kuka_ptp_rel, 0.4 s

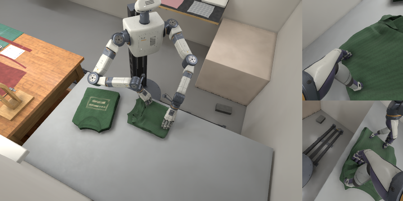R joints 39 48 -49 120 60 -79 17, 442 -155 34, -22 -8 -97, 73 64 -22, 73, tips 15 4 124, 21 94 125, 4 89 125, -12 89 121, -28 91 108. L joints 73 5 -84 50 83 -45 -5, 680 -75 20, -6 -7 -100, -67 75 -1, 96, tips 17 9 122, 21 -106 124, 4 -106 125, -13 -107 122, -28 -103 103. Torso joints 655. Base. Camera 1209 -477 1299, -49 24 -84, 39 92 4

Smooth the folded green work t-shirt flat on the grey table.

R: PTP_REL {A1 -2.62, A2 4.23, A3 1.22, A4 3.97, A5 0.82, A6 1.47, A7 0.52}
R: GRIP(68.9)
R: SET_index({index_x -0.3, index_y -2.2, index_z -0.5})
L: PTP_REL {A1 0.01, A2 0.02, A3 -0.01, A4 0.05, A5 -0.02, A6 0.00, A7 0.04}
L: SET_index({index_x 0.0, index_y 1.2, index_z 0.1})
L: SET_middle({middle_x 0.0, middle_y -1.1, middle_z 0.3})
